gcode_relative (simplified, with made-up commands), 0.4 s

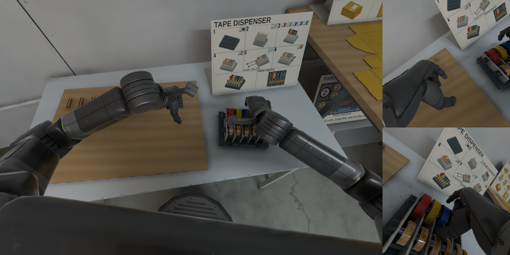R 473 -155 81, 27 -1 -96, 96 3 26, 46, tips 15 6 124, 15 91 125, 6 44 75, -10 40 66, -21 39 59. L 396 89 157, -6 -24 -97, -100 -6 8, 32, tips 15 -14 124, 15 -79 125, 6 -44 74, -10 -40 67, -21 -39 59. Base. Head 7 58. Camera 78 9 621, 50 7 -87, 12 -99 0

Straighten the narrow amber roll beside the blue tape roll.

T1 G91 G1 X0.5 Y-0.6 Z-4.5 A0.0 B0.0 C0.0 S52.6
T1 M100 (thumb) -0.1 -3.7 -0.3
